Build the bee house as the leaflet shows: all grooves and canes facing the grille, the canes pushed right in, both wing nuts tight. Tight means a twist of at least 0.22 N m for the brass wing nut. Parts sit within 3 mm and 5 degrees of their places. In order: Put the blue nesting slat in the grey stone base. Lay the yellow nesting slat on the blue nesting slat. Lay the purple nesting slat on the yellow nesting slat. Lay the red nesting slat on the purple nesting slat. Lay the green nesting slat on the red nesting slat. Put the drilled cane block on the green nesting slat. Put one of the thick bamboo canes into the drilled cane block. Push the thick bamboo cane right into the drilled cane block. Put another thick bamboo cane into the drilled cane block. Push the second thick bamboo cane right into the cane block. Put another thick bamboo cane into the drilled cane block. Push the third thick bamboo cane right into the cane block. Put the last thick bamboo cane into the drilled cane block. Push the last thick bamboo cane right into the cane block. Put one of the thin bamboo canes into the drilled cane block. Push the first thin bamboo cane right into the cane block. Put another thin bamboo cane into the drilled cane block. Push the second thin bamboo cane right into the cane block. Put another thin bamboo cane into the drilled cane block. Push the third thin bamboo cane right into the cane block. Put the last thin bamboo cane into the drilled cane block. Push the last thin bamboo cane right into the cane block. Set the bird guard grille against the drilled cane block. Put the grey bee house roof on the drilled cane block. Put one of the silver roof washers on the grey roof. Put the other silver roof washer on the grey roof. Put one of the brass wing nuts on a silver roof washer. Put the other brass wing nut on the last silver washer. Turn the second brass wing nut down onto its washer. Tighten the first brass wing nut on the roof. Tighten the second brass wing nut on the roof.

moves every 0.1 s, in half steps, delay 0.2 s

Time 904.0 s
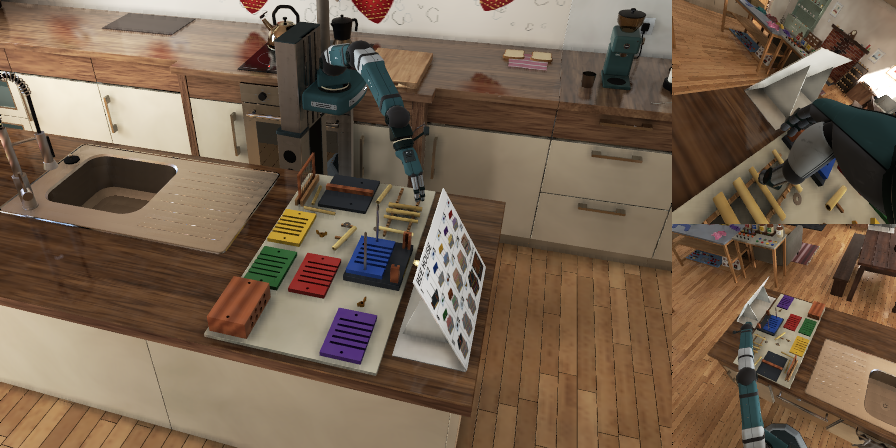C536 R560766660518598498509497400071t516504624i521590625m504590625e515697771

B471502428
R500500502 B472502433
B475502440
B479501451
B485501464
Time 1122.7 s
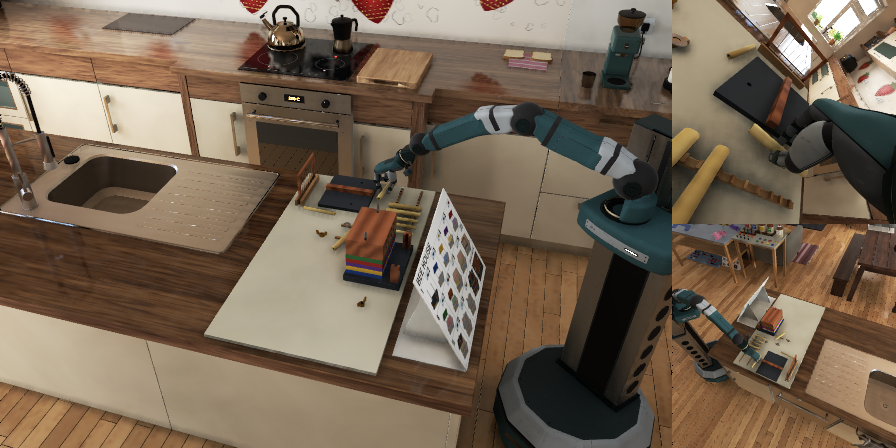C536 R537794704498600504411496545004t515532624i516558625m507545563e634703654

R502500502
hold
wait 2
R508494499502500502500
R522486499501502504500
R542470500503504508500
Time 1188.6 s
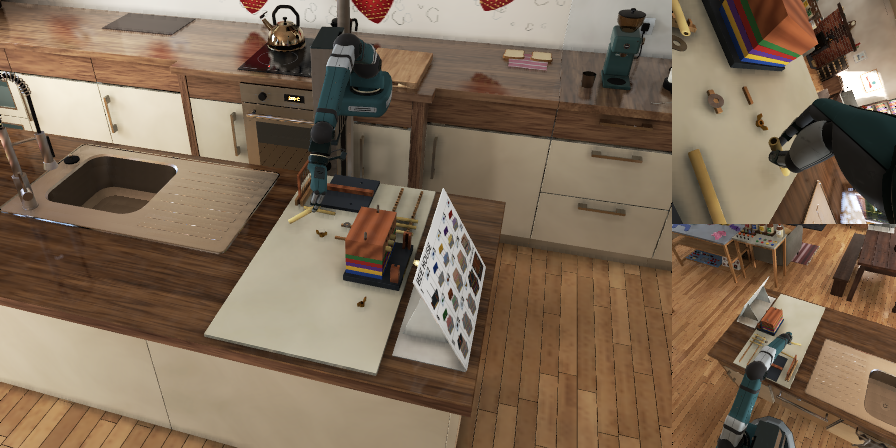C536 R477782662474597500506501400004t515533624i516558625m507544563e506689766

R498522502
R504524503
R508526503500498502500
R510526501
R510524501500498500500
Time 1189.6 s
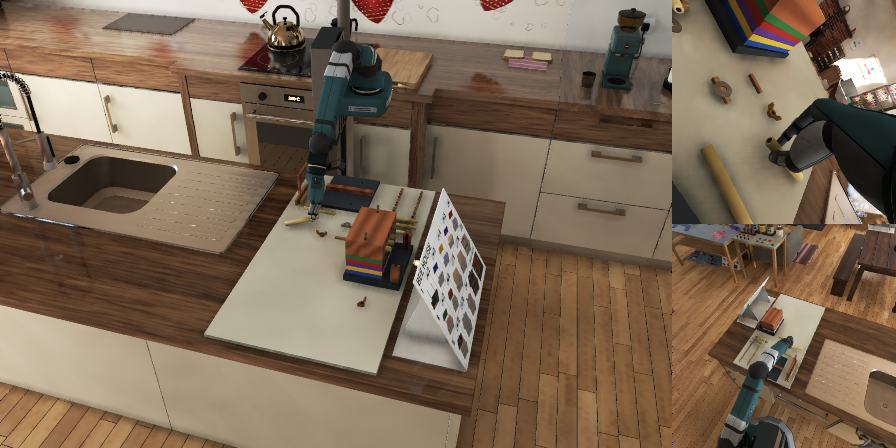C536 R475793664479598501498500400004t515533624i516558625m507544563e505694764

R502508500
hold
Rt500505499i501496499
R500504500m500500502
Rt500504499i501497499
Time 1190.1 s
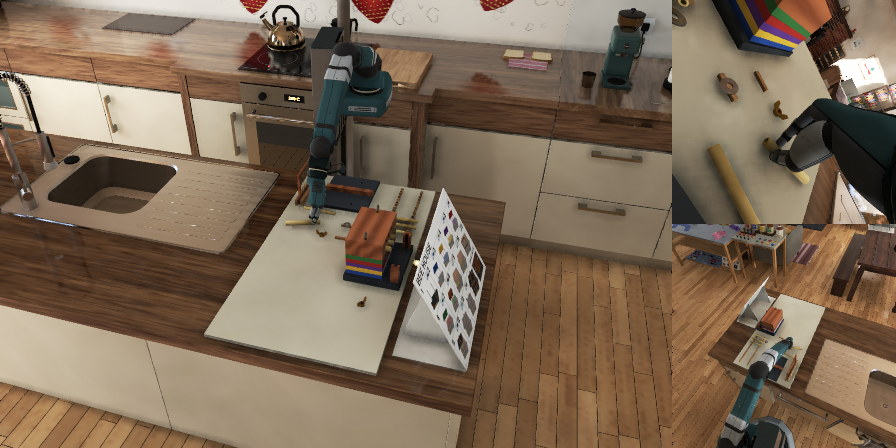C536 R476796664479598500498500400001t515535624i516556625m507544563e505695763

Rt500501499i500498499m500500501
Rt500499500i499500500m500500499
Rt500497500i499503500
Rt500496500i499504500
Ri500503500m500500499
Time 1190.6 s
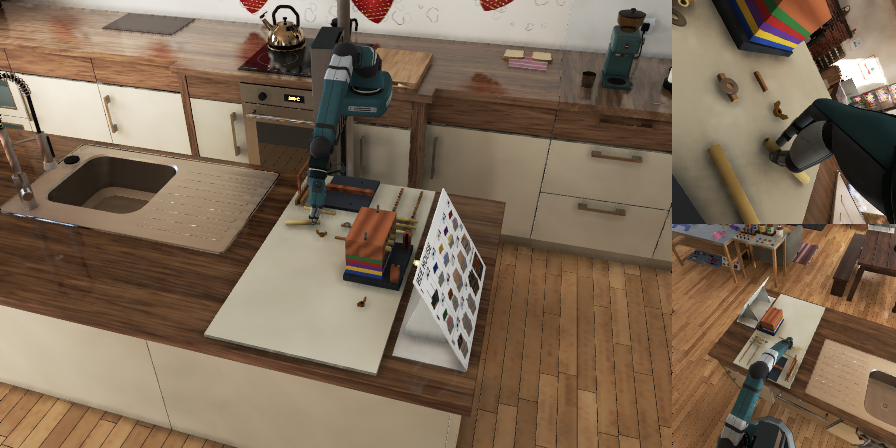C536 R476796664479598500498500400002t515534624i516557625m507544565e505695763

hold
hold
Ri500502500m500500503
Rm500499504
Ri499502500m500498505
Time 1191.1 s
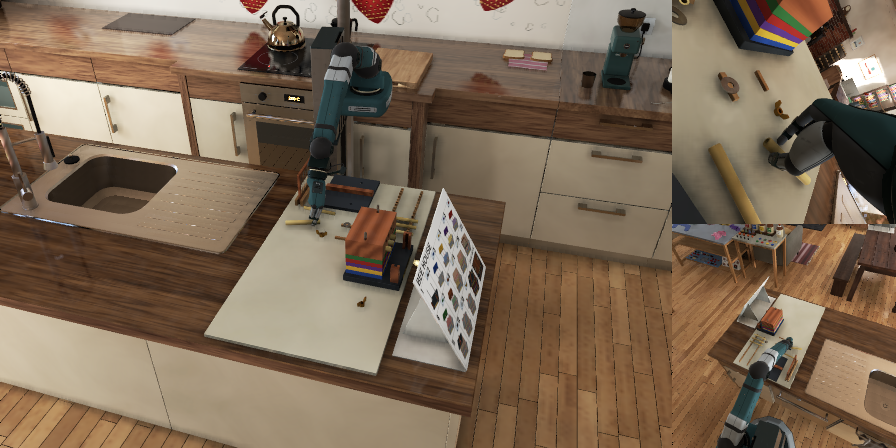C536 R476797664479598501498500400008t515530624i516561625m507544563e505696763

Ri499502500m499500506
hold
Rm500500503
R496500501500498502500m500500502
R490502503499496504500m500500502
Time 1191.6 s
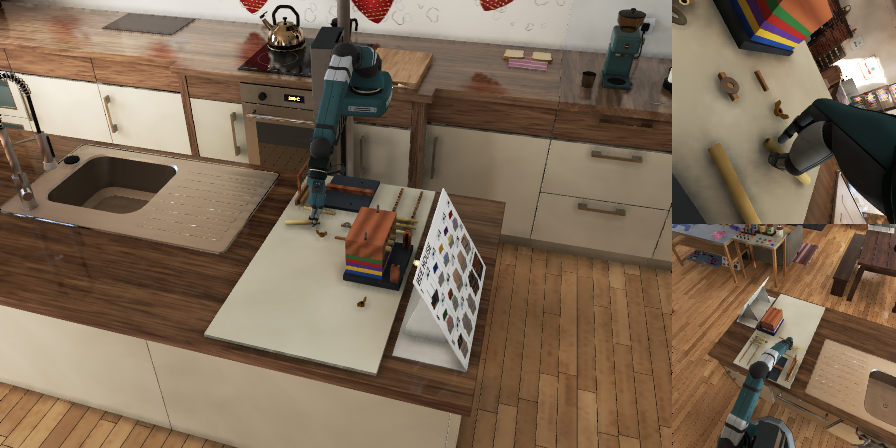C536 R476797664479598501498500400009t515530624i515565625m506543570e505696763

R486504502499496506500m500500502
R484504502501496506500m500500502
R484502502501496506500
R488502502499496504500
R494502503
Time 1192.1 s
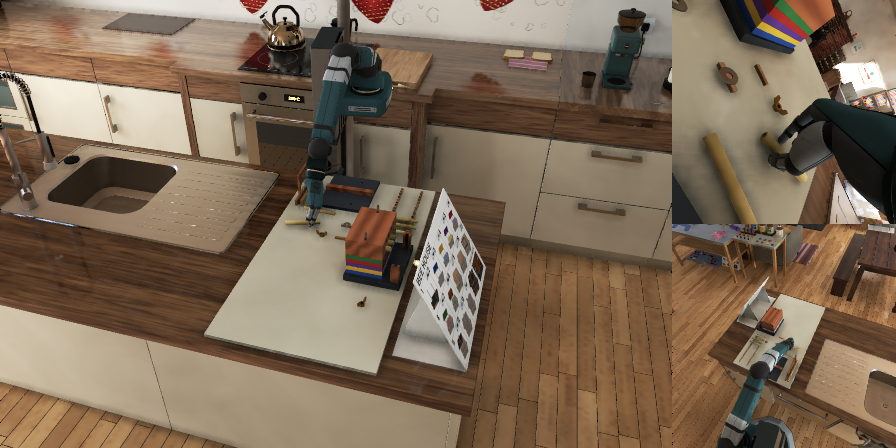C536 R473798664476597500501500400009t515530624i515565625m507543573e504696763

R498500502
R498500500500500500500
hold
Rt500503500i500496500
Rt500503501
Ri500495500
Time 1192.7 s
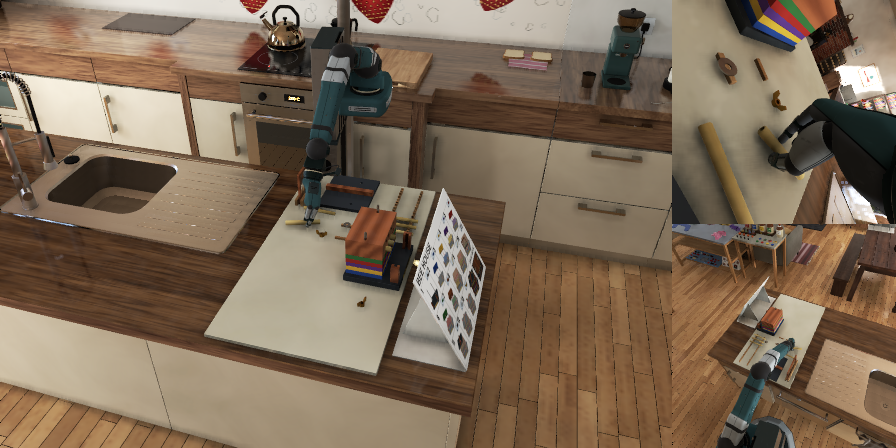C536 R471798665474597499502500400009t515530624i515565625m507543574e503696763

Rt500503500i501495500
Rt500505500i501495500
Rt500503499i500497499
Rt501506498i501494498m500500499
Rt501510496i502490496m500500497
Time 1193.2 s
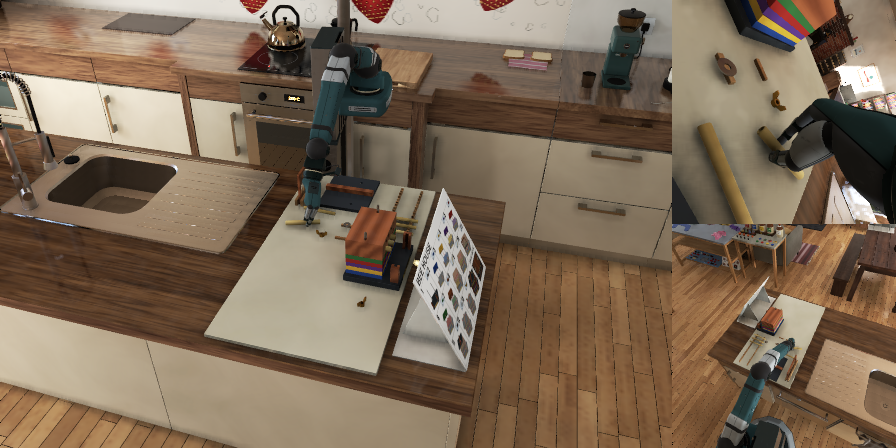C536 R471798665474597499502500400004t515533625i516561626m507543574e503696763

Rt501510497i502489496
Rm500500497
Rt501506498i501493498m500500497
Rt500504499i500496499m500500497
Rm500500497
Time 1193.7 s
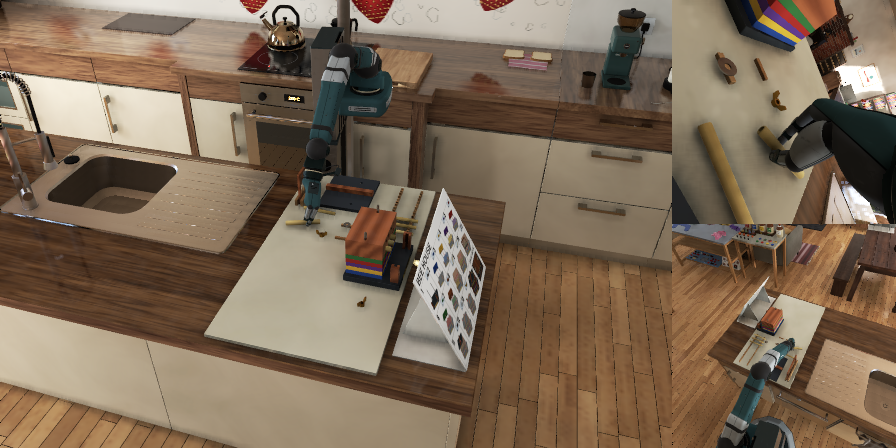C536 R471798665474597499502500400003t515534624i516560625m507543571e503696763

R500498500
R500492500m500501498
R500482500
R500478500
R500480500
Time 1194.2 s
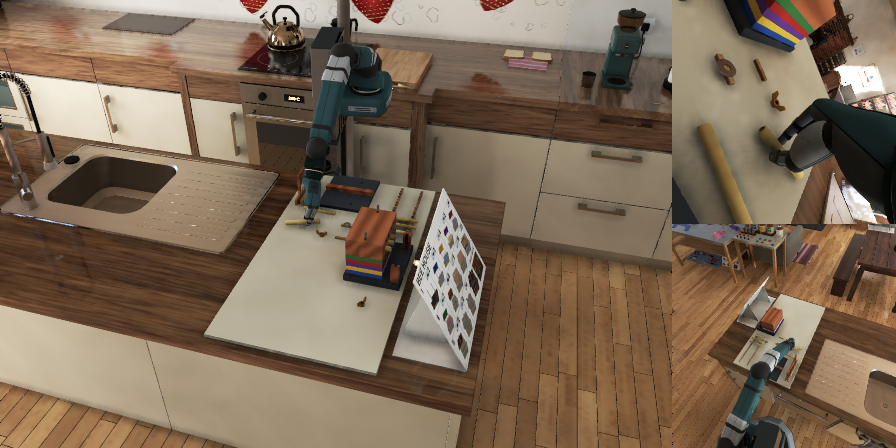C536 R471797665474597499502500400004t515533624i516560625m507544567e503696763

R498488500
hold
R500498500
hold
hold
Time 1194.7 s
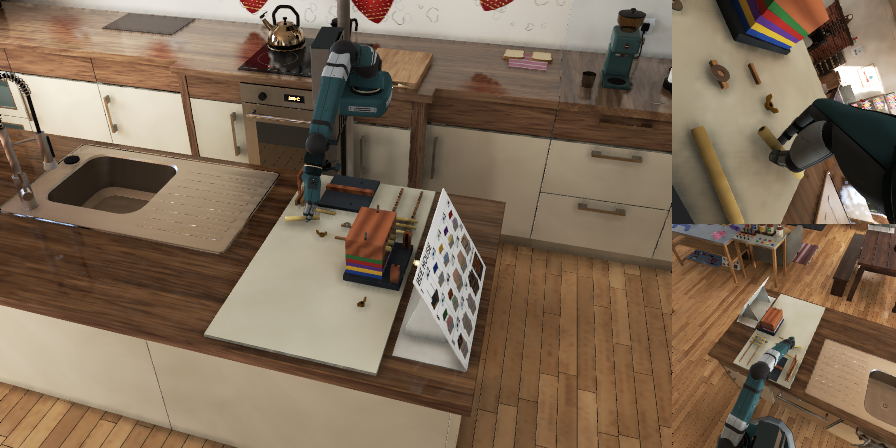C536 R471793665474597499502500400004t515533624i516560625m507544566e503694764

R504490503496500499500
R510476503490502501500
R519456507482502502500
R527436508474504500500
R535420509468504500500
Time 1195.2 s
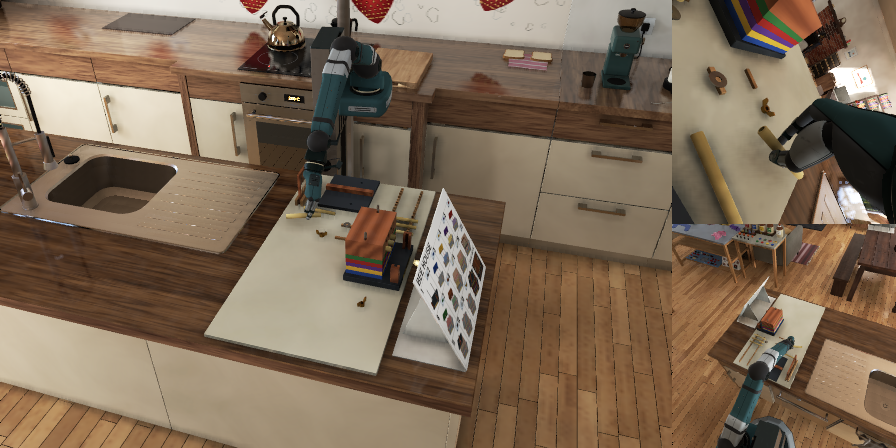C536 R473790665474596495501495400004t515533624i516560625m507544566e504691766

R539412509464504499500
R535416509466502499500t501505499i501495499
R531428508470502498500t501506498i501494498
R522450505478502499500t501507498i501492498m500500499
R514470502486500500500t501508498m500500498
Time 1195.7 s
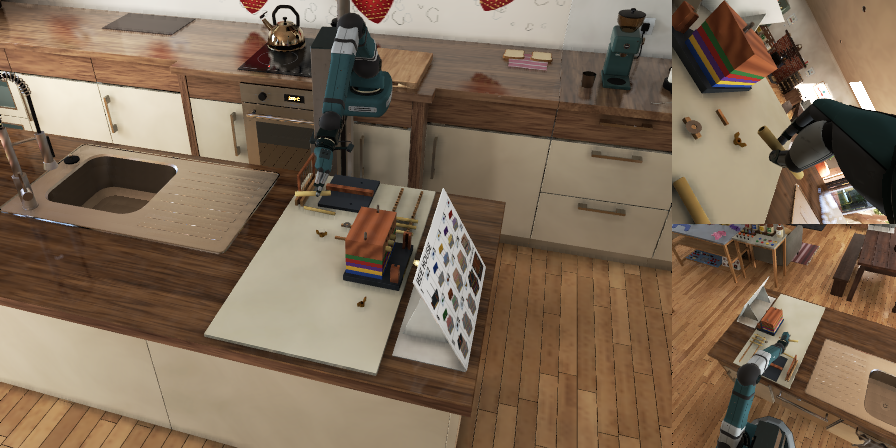C536 R482768666473590467498465406004t515533624i516560625m507544566e510675776

R506488501494500499500t501507498i501493498m500500497
R502496500t501505499i501496499m500500499
Rm500500501
hold
Rt500505499m500500502
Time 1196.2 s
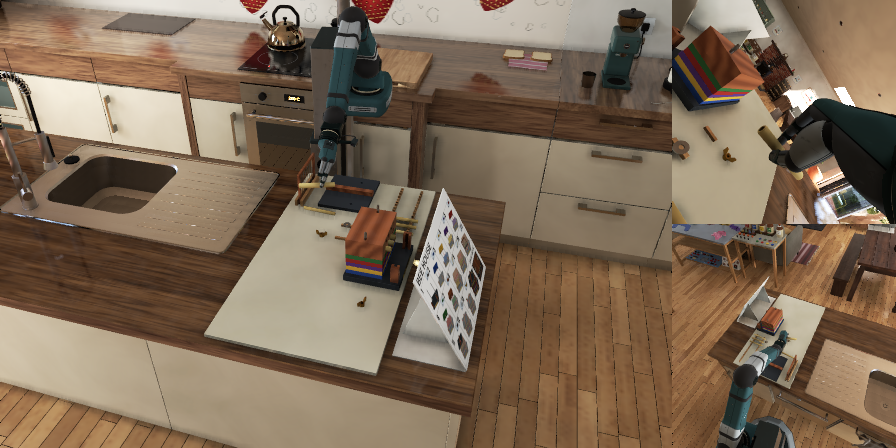C536 R484762666474587459498457410004t516533624i516560626m507545564e512671780

B504500498
B511500496
B519500494
B527500492
B535500489
B542499487
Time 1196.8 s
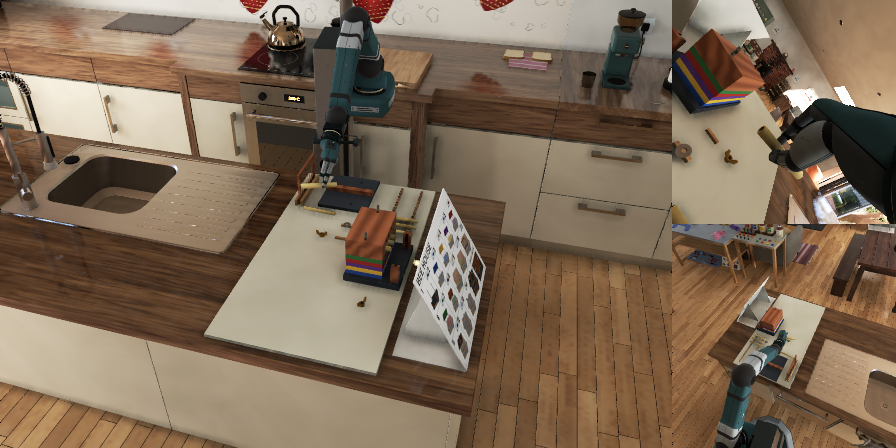C536 R486762666473587459497457410004t515533624i516560626m507544566e516671779

B548499485
B553499485
B558499484
B563499482
B567499481
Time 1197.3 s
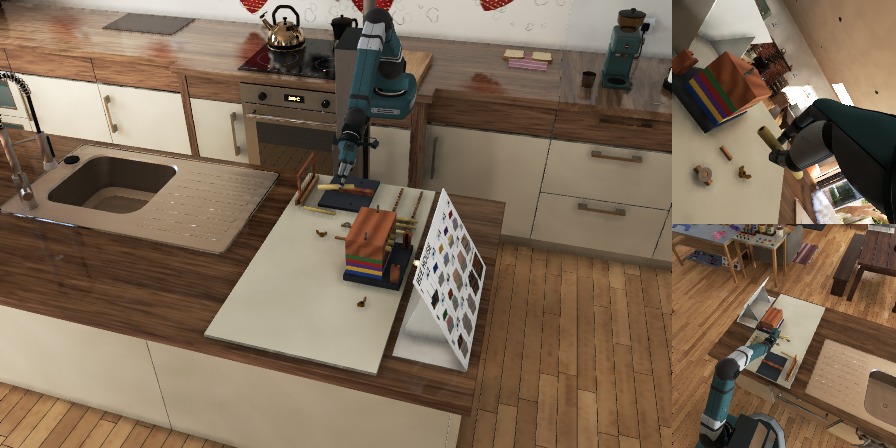C536 R501762663471587460493457410004t515533624i516560626m507544566e536671774

B570499480
R500500500 B571498479
B572498478
B572499480
B572499481
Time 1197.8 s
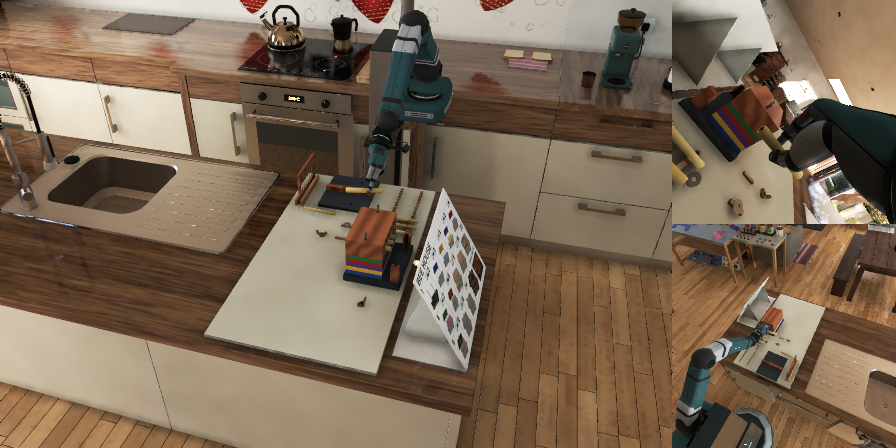C536 R523762657468587463486457411004t515533624i516560626m507544566e566671765

R500500500 B569499480
B567499480
B563499482
R500500500 B558499483
B553499485
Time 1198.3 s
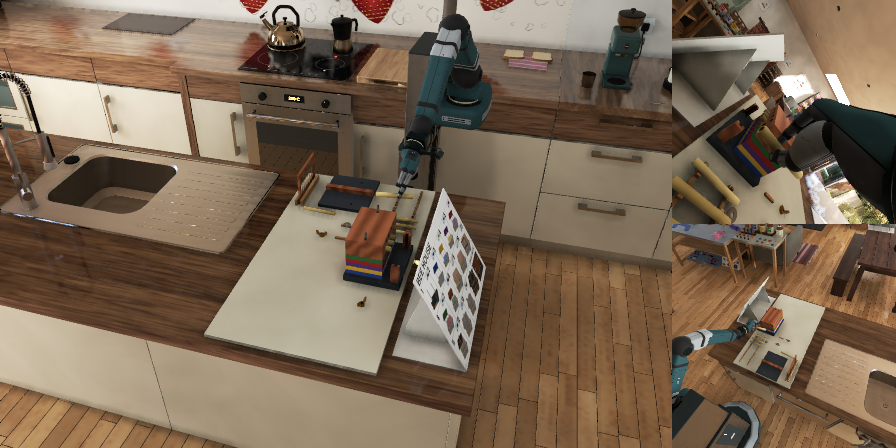C536 R547762648466587465479457412004t515533624i516560626m507544566e597671753

B547499486
B541499488
B534499491
B527499494
B518500496
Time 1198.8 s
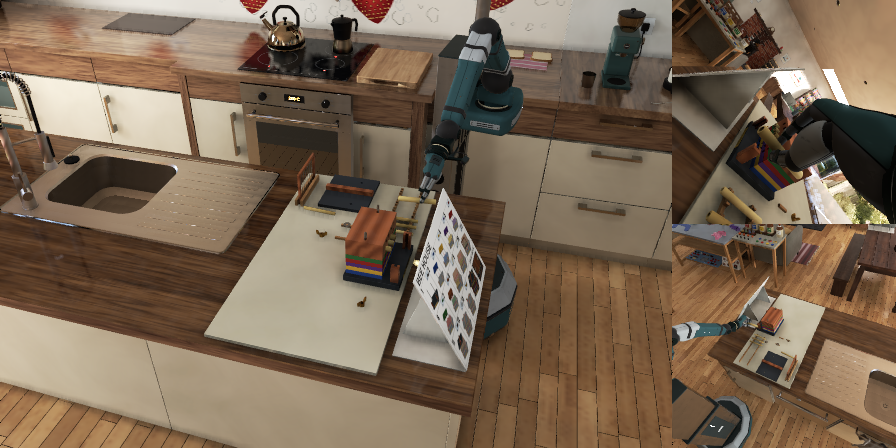C536 R563762641464587467474457414004t515533624i516560626m507544566e619671743

B510500498
hold
hold
hold
hold
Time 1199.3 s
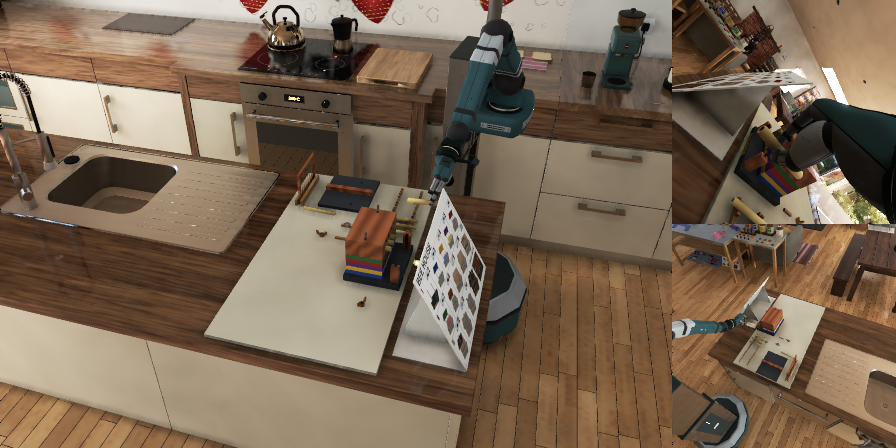C536 R568762638463587468473457414004t515533624i516560626m507544566e626671740

hold
R495500489
R487500476498500502500
R478504455496500501500
R472508438494500501500
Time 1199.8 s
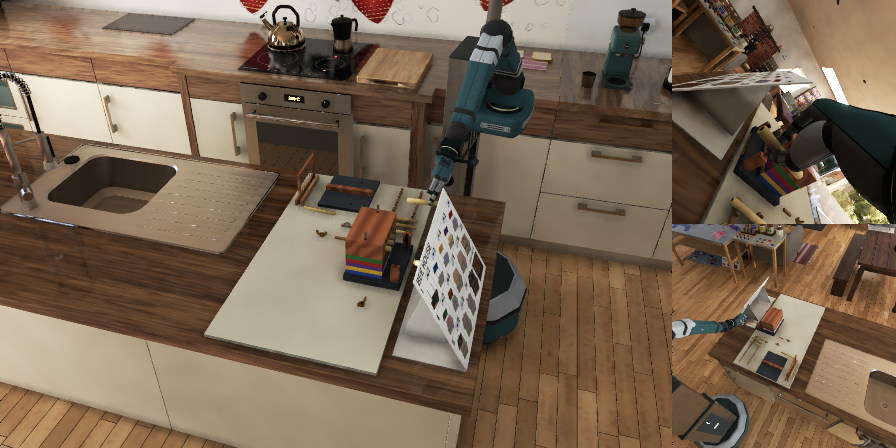C536 R568762638463587468473457414004t515533624i516560626m507544566e626671739

R473522434496498501500t501505498i500495498
R476534440t501506498i500494498
R479540447498498502500t502507498i501493498m500500499
R482540453t501508498i501492497m500500498
R485530464t501509498i501491497m500500497
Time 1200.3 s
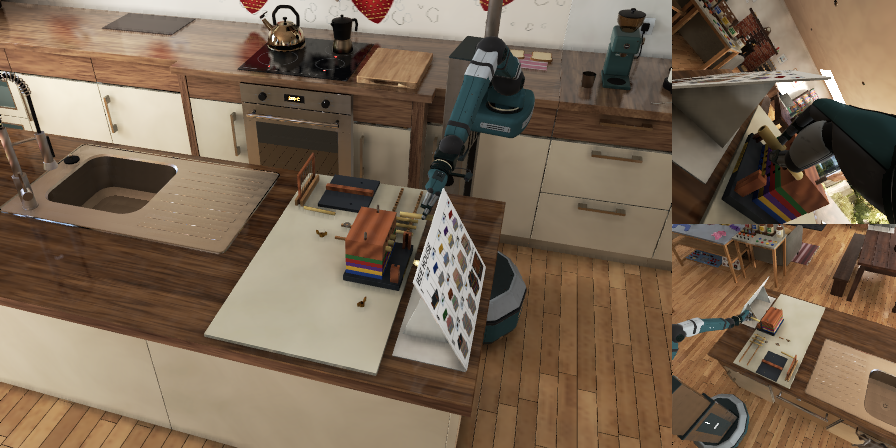C536 R561766623463586465474454415004t516533624i516560625m507544566e621683730

R489520478t501510497i502490497
R493510491t500509498i501492498
Rt500506499i501495499
Rt500504499i500496499m500500501
Rm500500502
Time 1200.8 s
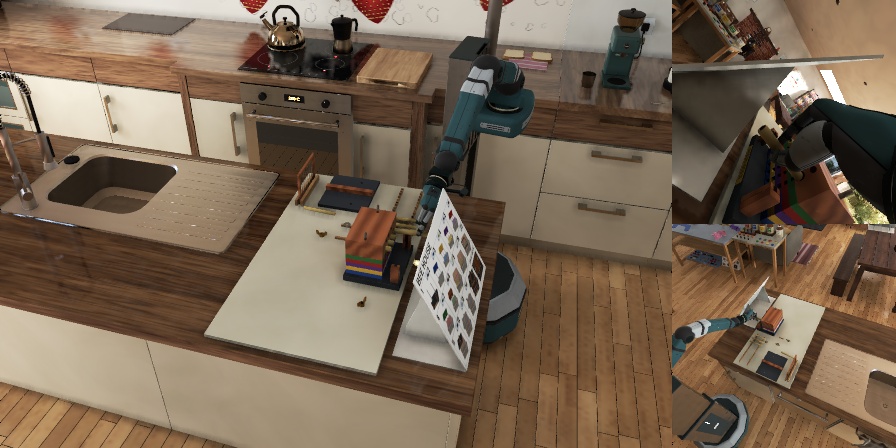C536 R557773615462586465474454415004t516534624i516560625m507545563e618694724

Rm499500503
hold
R502498500
R502498498
hold
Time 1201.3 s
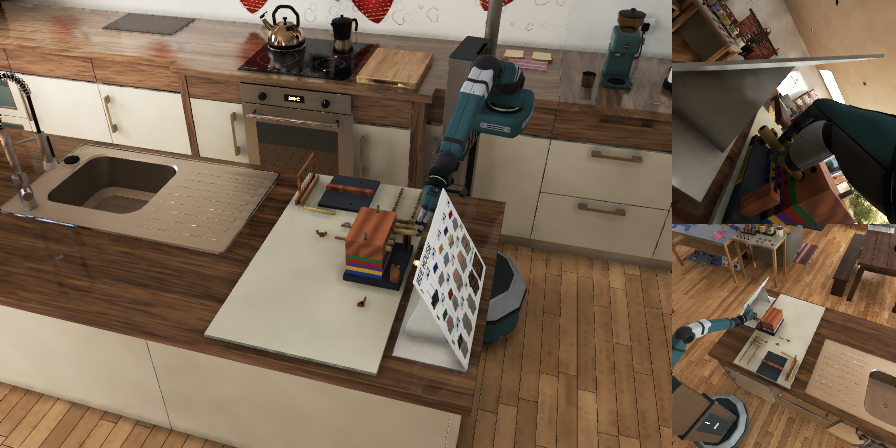C536 R557773615462585464474453415004t516533624i516560625m506544566e618694724

hold
hold
R500500500502498502500
R500502500501498506500
R500502498499498506500
R502502498497498506500
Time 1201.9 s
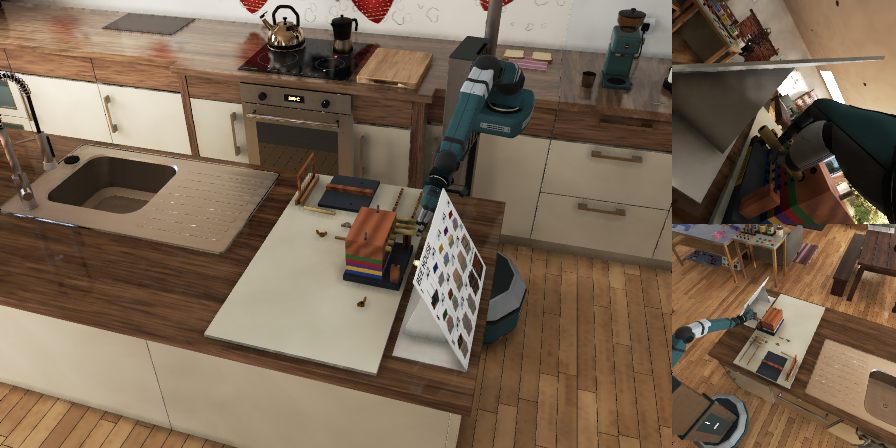C536 R557773615462585464475454415004t516533624i516560625m506544566e618694724

hold
hold
hold
R494500503
R489500505502502500500
